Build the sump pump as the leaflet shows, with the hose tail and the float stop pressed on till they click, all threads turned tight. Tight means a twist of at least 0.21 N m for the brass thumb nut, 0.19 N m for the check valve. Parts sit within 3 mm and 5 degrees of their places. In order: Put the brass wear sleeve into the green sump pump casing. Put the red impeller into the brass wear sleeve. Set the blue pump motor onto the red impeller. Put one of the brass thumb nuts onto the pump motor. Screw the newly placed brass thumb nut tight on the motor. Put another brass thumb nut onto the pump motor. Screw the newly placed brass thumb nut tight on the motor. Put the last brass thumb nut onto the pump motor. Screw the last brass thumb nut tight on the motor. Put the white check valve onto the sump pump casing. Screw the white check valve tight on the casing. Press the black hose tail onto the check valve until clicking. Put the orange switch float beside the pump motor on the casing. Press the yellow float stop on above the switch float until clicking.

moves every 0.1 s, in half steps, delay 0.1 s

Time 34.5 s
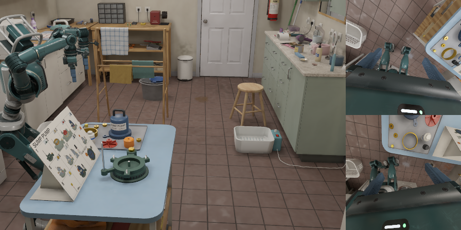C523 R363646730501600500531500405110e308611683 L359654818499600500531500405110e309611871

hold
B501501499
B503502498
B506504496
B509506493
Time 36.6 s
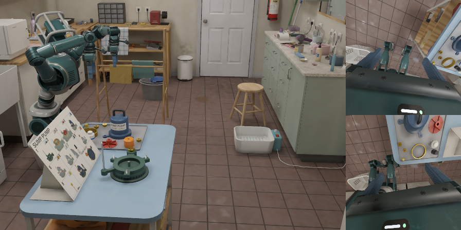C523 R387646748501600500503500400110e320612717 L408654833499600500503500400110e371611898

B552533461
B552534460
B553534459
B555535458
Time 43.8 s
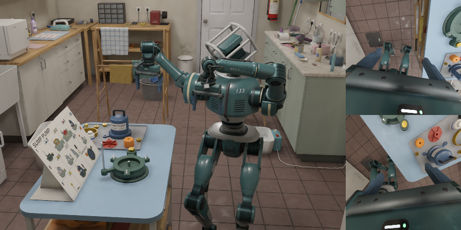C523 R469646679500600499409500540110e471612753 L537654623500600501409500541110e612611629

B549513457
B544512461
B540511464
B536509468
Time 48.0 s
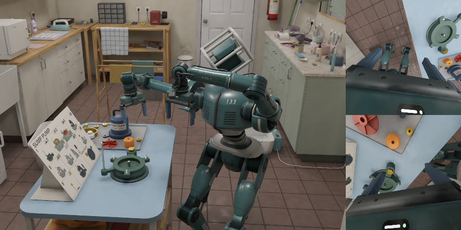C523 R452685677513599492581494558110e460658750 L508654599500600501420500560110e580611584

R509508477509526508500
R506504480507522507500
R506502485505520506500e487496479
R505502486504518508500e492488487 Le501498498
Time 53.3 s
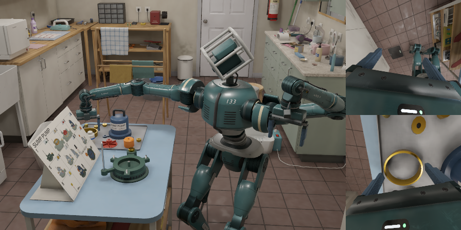C523 R378723720500600500597500526110e451661737 L606654553500600501420500560110e665632584

R500508500
hold
hold
R500498500500500500460
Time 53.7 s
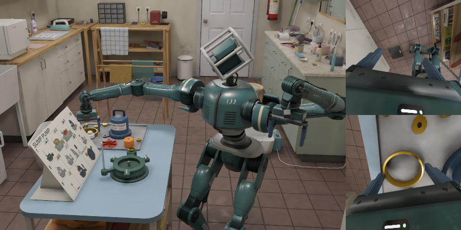C523 R378724720500600500597500526110e451662737 L606654553500600501420500560110e665632584

R500500500500500500460
R498500499500500500460
R500500500500500500490
R500500500500500500490
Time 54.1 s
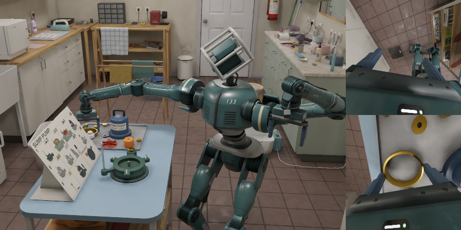C523 R378724720500600500596500526104e451662737 L606654553500600501420500560110e665632584

R500500500500500500490
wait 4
R500484500
R501464498
R507440493
R517424485
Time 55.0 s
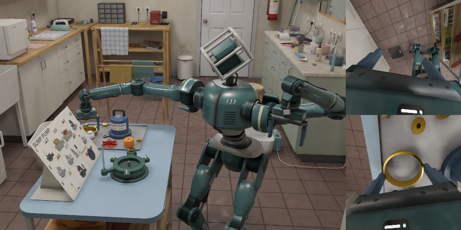C523 R378721720500600500596500526103e452661737 L605654553500600501420500560110e665632584

R535418473
R550424459
R562436445500502500500
R568450435
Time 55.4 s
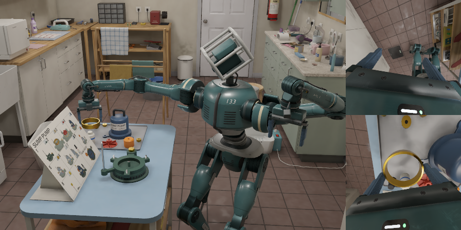C523 R385704715499600500597501526103e455659743 L606654553500600501420500560110e665632584

R572464430
R573474424499502497500 L500500500
R574482420
R571488417
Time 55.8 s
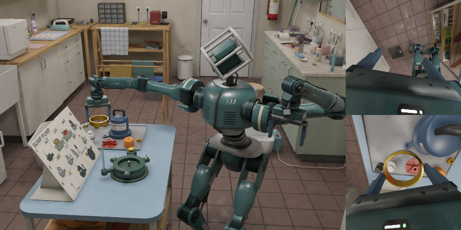C523 R401695700499600500597501525103e457659747 L606654553500600501420500560110e665632584

R568492414
R567494412498502499500
R563498410
R562500409
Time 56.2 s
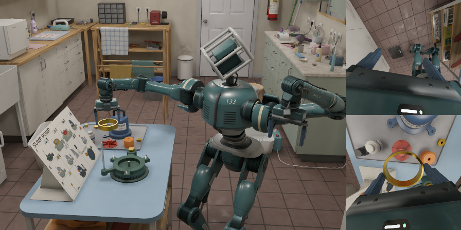C523 R416694682500600500597500523103e455659743 L605654553500600501420500560110e665632584

R559504407e473488450 Le500500500
R557506406500502500500
R551504407500502500500
R549510407
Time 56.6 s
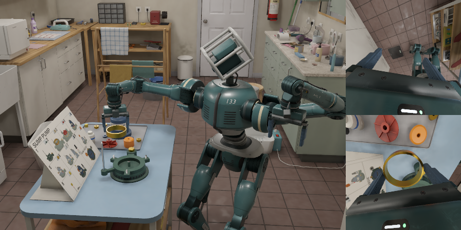C523 R429694662499600500597501522103e449657732 L605654553500600501420500560110e665632584

R546512403
R542514403498502499500
R539520403
R536526408e491496417
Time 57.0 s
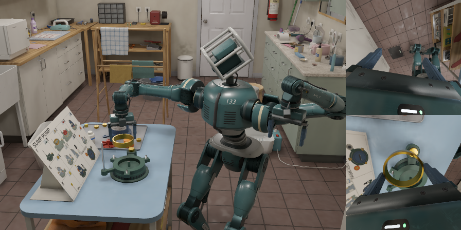C523 R440697641500600500598500522103e445656715 L606654553500600501420500560110e665632584

R527532421500500500500
R518532437
R511534462
R505528482
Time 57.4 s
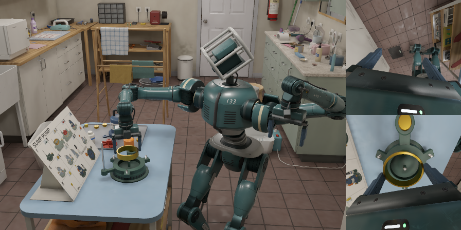C523 R447704623501600500598499521103e444657698 L606654553500600501420500560110e665632584

R501514496
R500502500
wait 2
R500500500
R502504501
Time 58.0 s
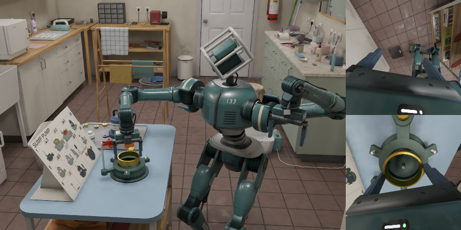C523 R447709621500600500598500521103e444658696 L606654553500600501420500560110e665632584

R502506501
R500506500
R500506500
R500508500
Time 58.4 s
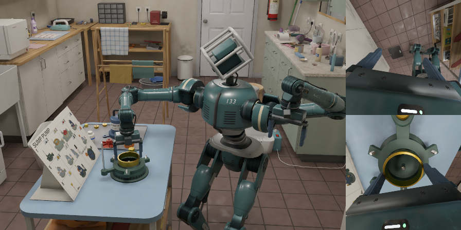C523 R447710621501600500598500521103e444659696 L606654553500600501420500560110e665632584

R500510500
R500510500
R500512500
R502516501
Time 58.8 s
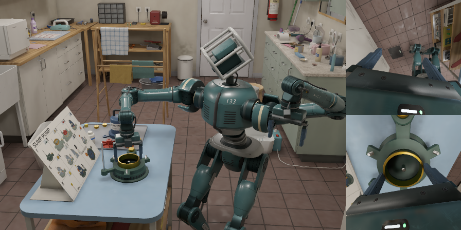C523 R447713621501600500598500521103e444660696 L606654553500600501420500560110e665632584

R502514501
R500510500
hold
hold
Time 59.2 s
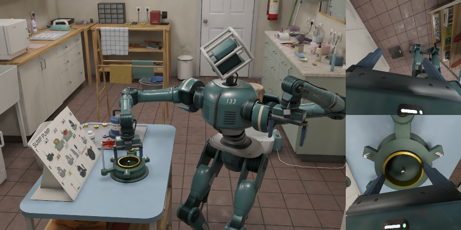C523 R447716621500600500598500521103e444661696 L606654553500600501420500560110e665632584

hold
R501500498500500500510
hold
hold
hold
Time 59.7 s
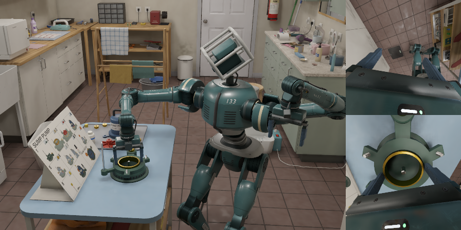C523 R448716621500600499598500521109e444661696 L606654553500600501420500560110e665632584

R499494502
R499478502
R495468514500506500460
R485466536500514500460
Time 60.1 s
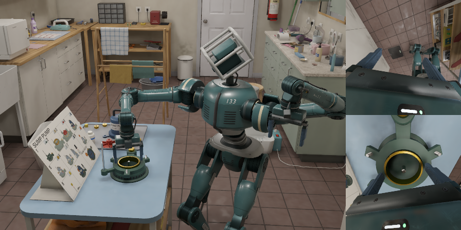C523 R447713621500600499598500521110e444660696 L606654553500600501420500560110e665632584

R471470560500524500460
R463478576500532500460
R459484586500540500460
R458490590501546498465
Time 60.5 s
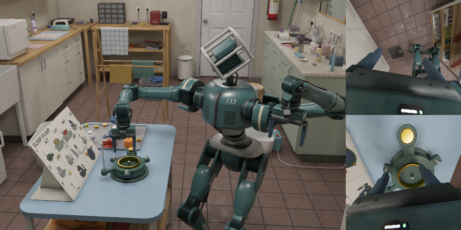C523 R440707635500600499600500500076e444659708 L606654553500600501420500560110e665632584

R458494590503550499500
R458496590502552501500
R458496590500552500500
R457498592500554500500
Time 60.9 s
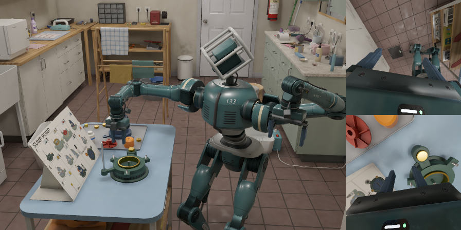C523 R431706655500600499593500462045e447659726 L606654553500600501420500560110e665632584

R456502589503554499500
R456504589503552499500
R459510586500546500500
R459518586500544500500
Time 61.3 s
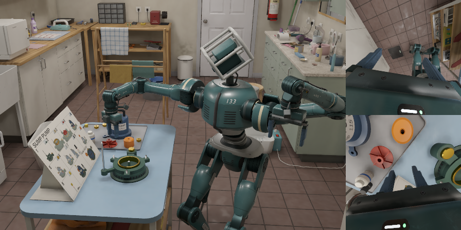C523 R421706675500600500570500429045e453659740 L606654553500600501420500560110e665632584

R465528576502536501500
R472536559502528501500
R481538538500520500500
R492534519500512500500
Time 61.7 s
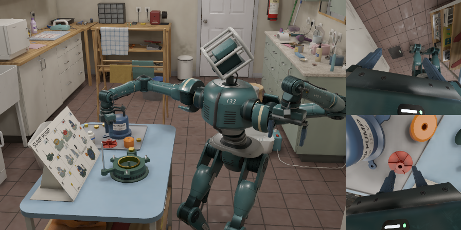C523 R413713690500600500550500413045e459660749 L606654553500600501420500560110e665632584

R497524508
R499510502502502501500
hold
R501500498500500500500
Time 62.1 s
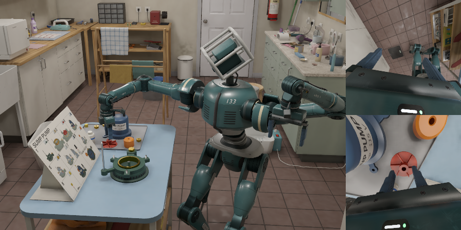C523 R413717691500600500546500411045e460660750 L606654553500600501420500560110e665632584

R500500500
R500506500
R498514499
R498522499500498500500
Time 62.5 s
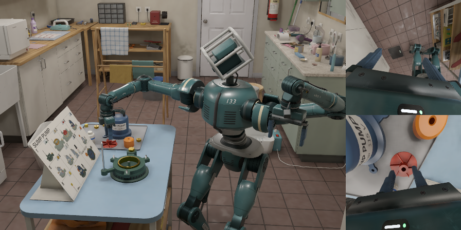C523 R413718691500600500546500411045e459660750 L606654553500600501420500560110e665632584

R499528497
R501526498
R500520500
R500512500
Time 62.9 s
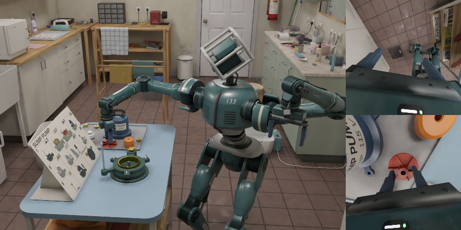C523 R412724691500600500547500412045e459660749 L606654553500600501420500560110e665632584

hold
hold
R500500500498500499460
R500500500498500499460
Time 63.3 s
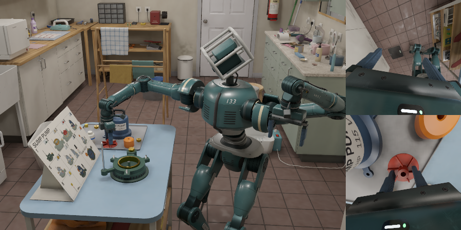C523 R412725691500600500547500412045e459660749 L606654553500600501420500560110e665632584

R500500500500500500460
R500500500500500500464
hold
hold
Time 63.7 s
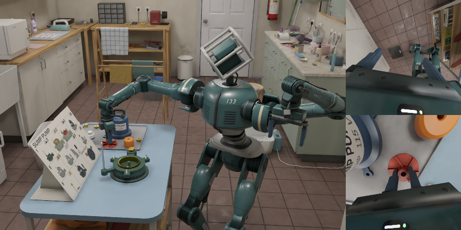C523 R412725691501600499547499412027e459660749 L606654553500600501420500560110e665632584

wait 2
R501486498
R504472491500502500500
R514464473502504501500
R524462451502506501500
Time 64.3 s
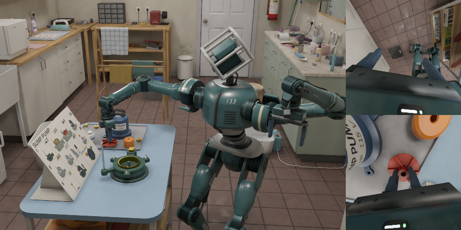C523 R413722690500600499546499411027e459660749 L606654553500600501420500560110e665632584

R532462432500508500500
R537462421500510500500
R540464416500512500500
R541468414500514500500
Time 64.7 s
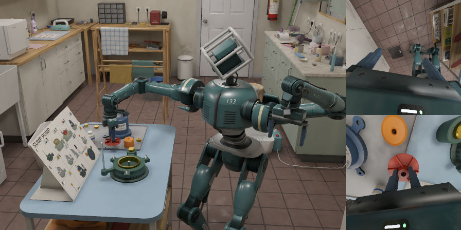C523 R421712674500600500540500408027e455660743 L606654553500600501420500560110e665632584

R541470414500514500500
R541470414500514500500
R540472413500516500500e472492430 Le500500500
R541474412500516500500
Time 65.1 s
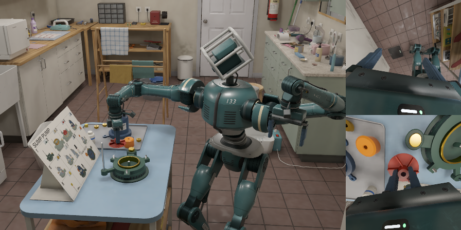C523 R430706655500600500529500404027e448661730 L606654553500600501420500560110e665632584

R541478412500514500500
R542482413500514500500
R542490413500512500500
R541498414500512500500
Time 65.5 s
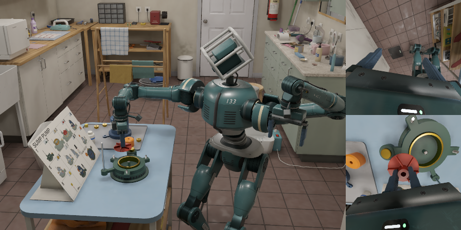C523 R440701636500600501518501402027e444659712 L606654553500600501420500560110e665632584

R535514427498510499500
R525526445498506499500
R513530470499504502500
R505528489
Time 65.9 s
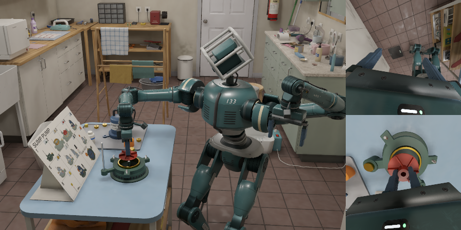C523 R447705622500600500512500401027e444660697 L606654553500600501420500560110e665632584

R502518497
hold
hold
R500498500
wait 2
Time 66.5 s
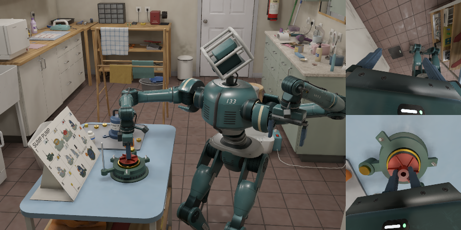C523 R448708621499600500512500401027e444661695 L606654553500600501420500560110e665632584

R501502498
R501504498
R501508498
R500510500
R500512500
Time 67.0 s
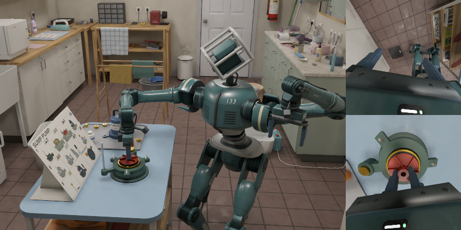C523 R448709621499600500512500401027e444662695 L606654553500600501420500560110e665632584

R500514500
R502518501
R502520501
R500522500
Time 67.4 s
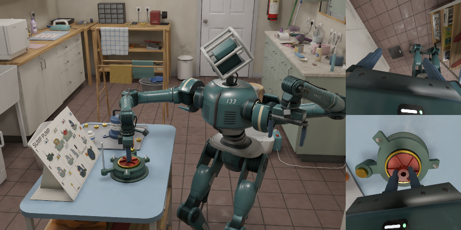C523 R448712621499600500512500401027e444663695 L606654553500600501420500560110e665632584

R500522500
R500518500
R500512500
hold
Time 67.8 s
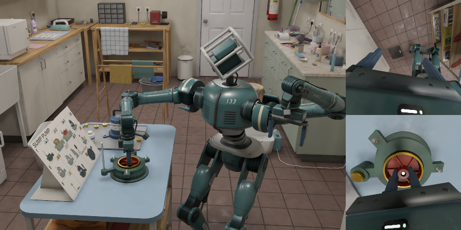C523 R448717621499600500512500401027e444665696 L606654553500600501420500560110e665632584

R500502500
hold
hold
R500502500501500498513
hold
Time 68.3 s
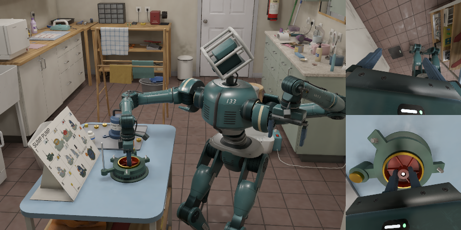C523 R448717621499600500512500401027e444665696 L606654553500600501420500560110e665632584

hold
hold
R500492500
R500478500e499484502
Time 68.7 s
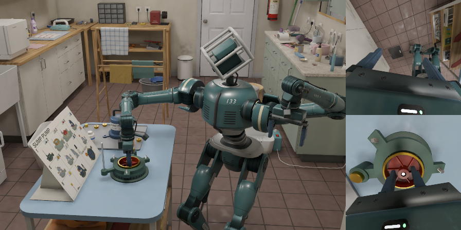C523 R448717621500600500512500401040e444665696 L606654553500600501420500560110e665632584

R497464512499502502500
R491456538
R486458563500504500500
R483460582501506498500
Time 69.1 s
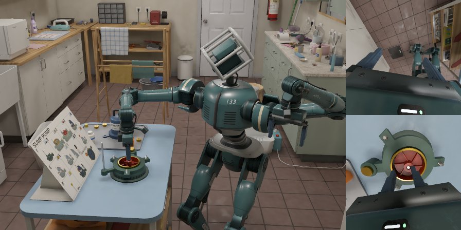C523 R447709626499600500511500401040e444662699 L606654553500600501420500560110e665632584

R480464593501506498500
R478466596500506500500
R479468595500506500500
R478468596500508500500
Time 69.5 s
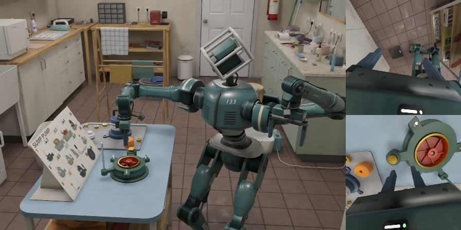C523 R442701646500600499506499400040e445659718 L606654553500600501420500560110e665632584

R478468596498508499500
R479470595498508499500
R479470595497508501500
R478472596496508502500
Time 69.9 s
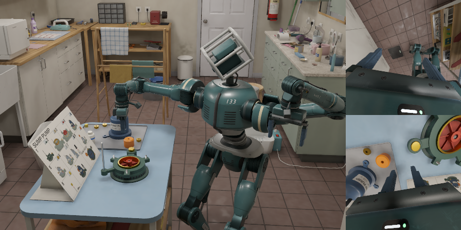C523 R436694668500600498500498400040e452659738 L606654553500600501420500560110e665632584

R479472595493508503500
R478472594492508504500
R478474596497508505500
R478476596501508503500
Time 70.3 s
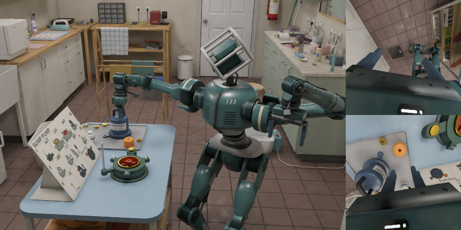C523 R431688689497600492494492401040e463659755 L606654553500600501420500560110e665632584

R477478601507508497500
R480482600512506493500e534484525
R481488591512506493500e531470521
R484492581508504496500e535466524
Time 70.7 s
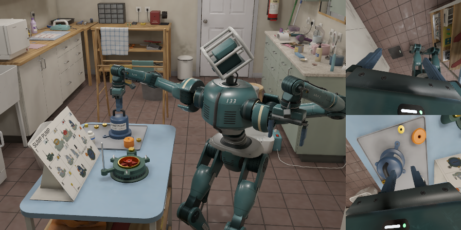C523 R426683711499600498488497401040e472659763 L605653553500600501420500560110e665632584

R487500561504502498500e533470520
R491510538e525468512
R495512521e519478508
R497504508500502500500
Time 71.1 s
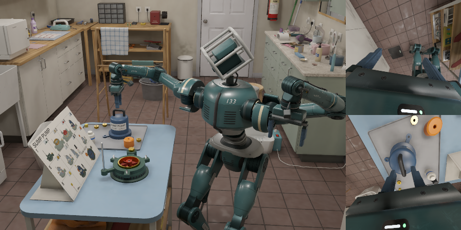C523 R424684723500600500487500401040e479651768 L606654553500600501420500560110e665632584

hold
hold
hold
R501510498
R501522498e508488503
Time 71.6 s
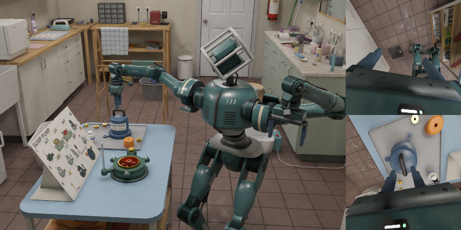C523 R423685723500600500486500401040e480650768 L606654553500600501420500560110e665632584

R501530498e512480503
R500534500e509488504
R500534500e505500503
R500532500
